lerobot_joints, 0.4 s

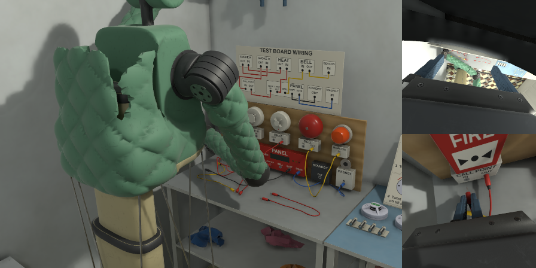R joints 33 -2 -66 79 -6 -78 67, 743 264 46, 62 1 -79, 0 -100 -1, 11. L joints 125 18 -108 68 123 -97 47, 883 39 812, 0 0 -100, 0 -100 0, 110. Torso joints 921. Camera -861 -1031 921, 70 63 -34, 65 -76 -6
{"right_j1.pos": 33.1, "right_j2.pos": -2.3, "right_j3.pos": -66.1, "right_j4.pos": 78.7, "right_j5.pos": -6.1, "right_j6.pos": -78.0, "right_j7.pos": 67.3, "right_grip.pos": 10, "left_j1.pos": 125.5, "left_j2.pos": 17.6, "left_j3.pos": -108.4, "left_j4.pos": 67.8, "left_j5.pos": 123.0, "left_j6.pos": -96.9, "left_j7.pos": 46.8, "left_grip.pos": 100, "t1.pos": 921.5}

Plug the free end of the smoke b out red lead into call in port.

{"right_j1.pos": 33.4, "right_j2.pos": -2.8, "right_j3.pos": -65.7, "right_j4.pos": 76.7, "right_j5.pos": -5.9, "right_j6.pos": -76.7, "right_j7.pos": 67.0, "right_grip.pos": 0, "left_j1.pos": 125.5, "left_j2.pos": 17.6, "left_j3.pos": -108.4, "left_j4.pos": 68.0, "left_j5.pos": 123.0, "left_j6.pos": -96.9, "left_j7.pos": 46.9, "left_grip.pos": 100, "t1.pos": 921.5}
